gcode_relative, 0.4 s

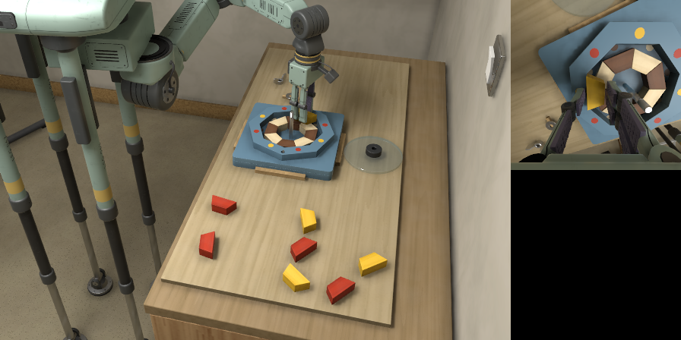R 610 60 944, 0 -1 -100, -50 -86 1, 36. Base. Camera 616 -1156 1771, -8 76 -65, 99 11 0

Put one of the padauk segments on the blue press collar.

G91 G1 X-5.6 Y-12.7 Z41.8 A0.0 B0.1 C-2.0 S44.7
